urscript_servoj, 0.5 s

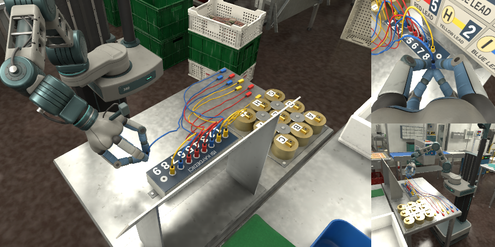R joints 79 -46 28 96 -51 33 94, 571 -207 126, 47 47 -75, 12 -87 -47, 9, tips 0 -18 156, 19 0 155, 0 10 151, -9 0 151. Torso joints 561. Base. Camera 1009 -427 717, -53 46 -71, 66 75 -1
servoj([1.3868, -0.8022, 0.4873, 1.6807, -0.8870, 0.5714, 1.6412])
rq_move(241)
set_thumb([0.000, -0.018, 0.156])
set_index([0.019, 0.000, 0.155])
set_middle([0.000, 0.010, 0.151])
set_ring([-0.009, 0.000, 0.151])
set_torso([0.561])
set_base([0.000, 0.000, 0.0000])

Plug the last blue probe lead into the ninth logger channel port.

servoj([1.3869, -0.8091, 0.5037, 1.6973, -0.8705, 0.5408, 1.6176])
rq_move(240)
set_thumb([0.000, -0.016, 0.155])
set_index([0.013, 0.000, 0.153])
set_middle([0.000, 0.013, 0.154])
set_ring([-0.013, 0.000, 0.153])
set_base([0.000, 0.000, -0.0002])
